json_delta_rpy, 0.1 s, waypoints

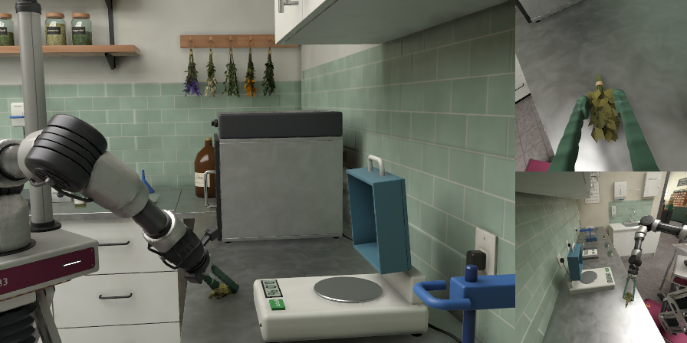R 353 414 22, -20 75 -63, 96 27 0, 39. Camera 1229 -494 484, -63 76 -13, 77 64 -2

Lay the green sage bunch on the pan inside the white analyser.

{"arm": {"position": {"x": -0.2, "y": 0.2, "z": 35.2}, "rotation": {"roll": -0.2, "pitch": -0.6, "yaw": 0.1}, "grip": 0.30}}
